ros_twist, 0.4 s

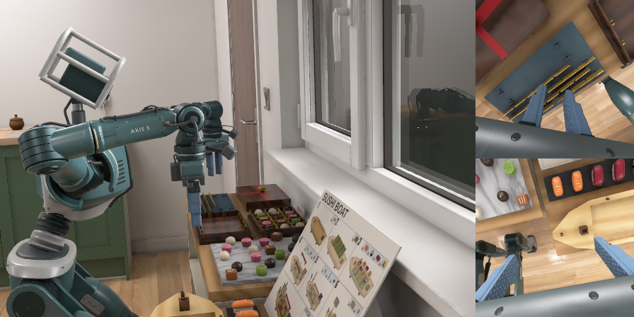R 314 -475 194, 0 0 -100, 0 -100 0, 110. L 428 273 133, 0 1 -100, -79 -62 -1, 26. Base. Camera 249 -1777 544, 12 98 -18, 99 -13 -5

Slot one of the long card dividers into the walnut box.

right_twist: {linear: {x: 0.000, y: 0.000, z: 0.000}, angular: {x: 0.00, y: 0.00, z: 0.00}}
right_gripper: {position: 0.110}
left_twist: {linear: {x: 0.008, y: 0.170, z: -0.074}, angular: {x: 0.01, y: 0.01, z: -1.13}}
left_gripper: {position: 0.013}
cmd_vel: {linear: {x: 0.000, y: 0.000}, angular: {z: 0.000}}
